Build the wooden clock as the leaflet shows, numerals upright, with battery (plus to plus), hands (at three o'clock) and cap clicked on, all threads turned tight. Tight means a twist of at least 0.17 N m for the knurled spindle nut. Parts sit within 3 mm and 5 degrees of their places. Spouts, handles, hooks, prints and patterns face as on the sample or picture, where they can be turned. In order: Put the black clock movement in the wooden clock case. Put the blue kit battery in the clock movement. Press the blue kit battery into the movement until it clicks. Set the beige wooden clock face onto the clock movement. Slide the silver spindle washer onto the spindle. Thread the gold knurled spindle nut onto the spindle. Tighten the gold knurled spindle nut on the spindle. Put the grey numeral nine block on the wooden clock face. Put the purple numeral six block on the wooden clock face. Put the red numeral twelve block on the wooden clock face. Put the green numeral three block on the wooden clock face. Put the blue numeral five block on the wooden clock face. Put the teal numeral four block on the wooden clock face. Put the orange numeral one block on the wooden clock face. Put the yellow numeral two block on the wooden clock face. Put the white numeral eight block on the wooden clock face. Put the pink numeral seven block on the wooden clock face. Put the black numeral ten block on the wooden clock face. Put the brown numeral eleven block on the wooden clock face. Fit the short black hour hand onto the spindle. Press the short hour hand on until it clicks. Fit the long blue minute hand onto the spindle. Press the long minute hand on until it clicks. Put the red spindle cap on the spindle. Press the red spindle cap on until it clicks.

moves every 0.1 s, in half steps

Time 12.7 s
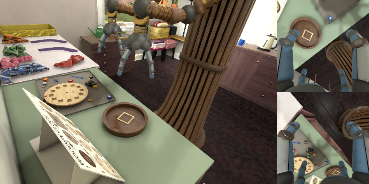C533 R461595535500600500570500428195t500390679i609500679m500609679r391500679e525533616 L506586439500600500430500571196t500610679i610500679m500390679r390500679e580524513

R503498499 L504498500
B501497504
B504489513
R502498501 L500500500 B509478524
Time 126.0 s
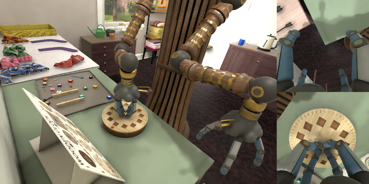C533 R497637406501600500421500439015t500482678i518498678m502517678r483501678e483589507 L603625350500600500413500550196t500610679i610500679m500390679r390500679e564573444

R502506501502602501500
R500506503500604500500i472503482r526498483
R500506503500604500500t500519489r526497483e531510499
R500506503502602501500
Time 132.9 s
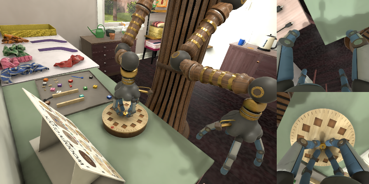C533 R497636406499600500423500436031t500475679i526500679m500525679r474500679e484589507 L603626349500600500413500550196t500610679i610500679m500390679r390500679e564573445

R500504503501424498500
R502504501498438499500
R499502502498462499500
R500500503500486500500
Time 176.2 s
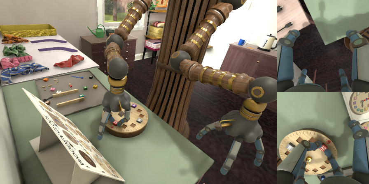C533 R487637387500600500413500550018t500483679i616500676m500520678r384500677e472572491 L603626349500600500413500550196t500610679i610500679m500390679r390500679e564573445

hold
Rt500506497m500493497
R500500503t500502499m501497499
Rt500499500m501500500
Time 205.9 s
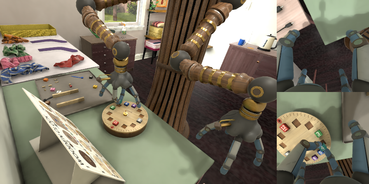C533 R487631425500600500534500594018t500481679i616500677m499519679r384500677e428527505 L603626350500600500413500550196t500610679i610500679m500390679r390500679e564573445

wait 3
R500498503
Ri499500500m500488494r501500500
hold
R502500501
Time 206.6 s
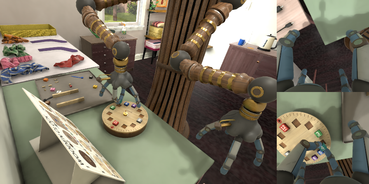C533 R487631425501600500534500594018t500481679i615500677m500519679r385500677e428527505 L603625350500600500413500550196t500610679i610500679m500390679r390500679e564573445

hold
hold
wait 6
R500500500
R501504498502498501500
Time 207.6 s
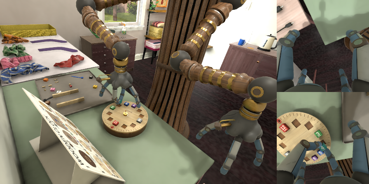C533 R486632425500600500534500594018t500481679i615500677m500519679r385500677e428527505 L603626350500600500413500550196t500610679i610500679m500390679r390500679e564573445

R501510498
R501516498
R500516500
R502512501
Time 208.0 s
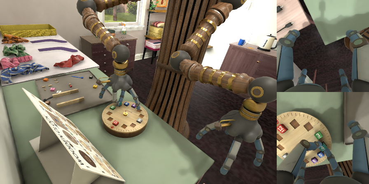C533 R486635425500600501533499594018t500481679i615500677m500519679r385500677e429529504 L603626349500600500413500550196t500610679i610500679m500390679r390500679e564573445

R502508501
R503506502
Rm498488494
hold
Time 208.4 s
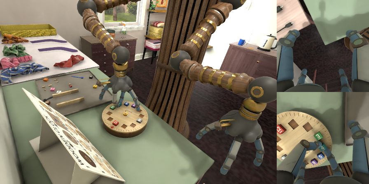C533 R486637425500600501533500594018t500481679i615500677m500519679r385500677e430530504 L603625350500600500413500550196t500610679i610500679m500390679r390500679e564573445

R502500501
hold
Rt500506497m499491495
R502500501t500502499m500497499
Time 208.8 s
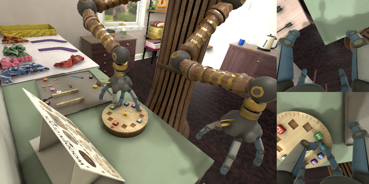C533 R486637425500600501533500594018t500481679i615500677m499519679r385500677e430530504 L603625350500600500413500550196t500610679i610500679m500390679r390500679e564573445

Rt500499500m500501500
Rt500498500m500501500
Rt500498500m500502500
R500498503t500498500m500503500
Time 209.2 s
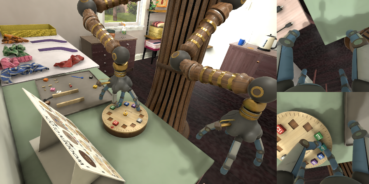C533 R486637425500600501533500594022t500479679i615500677m500521679r385500677e430530504 L603626350500600500413500550196t500610679i610500679m500390679r390500679e564573445

R500496503t500495500i502500499m500505500r498500499
R502496501i504500498r496500498
Rt500498500i516500492r483500491
Ri515500492m500501500
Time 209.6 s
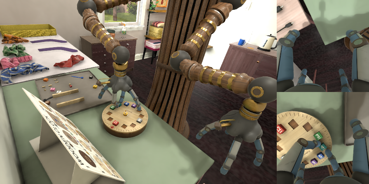C533 R486636425500600501533499594029t500476678i625500673m500525679r375500672e430530504 L603625350500600500413500550196t500610679i610500679m500390679r390500679e564573445

Rt500499501i512500493
R502496501t500496501i509500494m500502500r492500495
R500490503i511500492r490500493
R495484504t500496501i511500492r489500492
